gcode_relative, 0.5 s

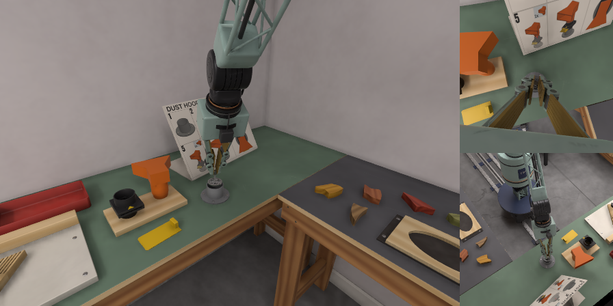R 936 -356 117, 36 -13 -92, -36 -93 -1, 11. Camera 396 32 487, 69 -58 -44, -64 -77 1

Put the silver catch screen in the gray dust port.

G91 G1 X0.4 Y0.0 Z-28.1 A-0.5 B-0.3 C0.0 S0.0
